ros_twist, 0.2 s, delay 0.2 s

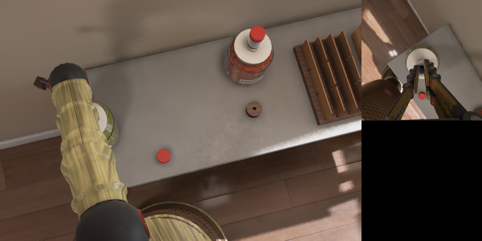R 515 -17 287, 11 11 -99, 69 -72 -1, 10. Camera 96 -102 1486, 21 -12 -97, -49 -87 0

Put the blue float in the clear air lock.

twist: {linear: {x: 0.001, y: -0.003, z: -0.002}, angular: {x: 0.00, y: 0.00, z: 0.00}}
gripper: {position: 0.000}
